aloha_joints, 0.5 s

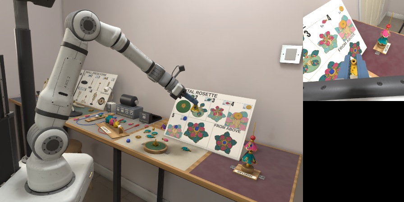R joints -37 14 109 -78 33 -79, 616 270 251, 83 -4 -55, -5 -100 -1, 12. Torso joints 352. Base. Camera 385 -695 475, 3 97 -23, 100 -2 5
[-0.645, 0.239, 1.903, -1.358, 0.575, -1.385, 0.11, 0.352, 0.000, 0.000, 0.000]

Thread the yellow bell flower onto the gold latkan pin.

[-0.445, 0.332, 1.723, -1.252, 0.586, -1.530, 0.07, 0.352, 0.000, 0.000, 0.000]
